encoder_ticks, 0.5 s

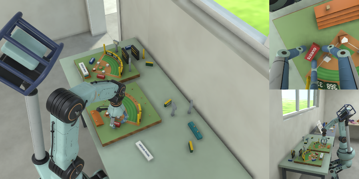R joints -19 -5 122 -5 58 -12, 302 97 46, -10 -4 -99, 83 55 -10, 50, tips 0 -33 147, 29 16 146, -29 17 147. Torso joints 109. Base. Camera -77 -582 1154, 41 54 -74, 79 -61 -1
1834,1987,3436,1992,2704,1913,50,0,-33,147,29,16,146,-29,17,147,109,0,0,2048

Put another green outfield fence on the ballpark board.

1846,1976,3340,1994,2807,1843,39,0,-28,147,24,14,146,-23,13,146,109,0,0,2048
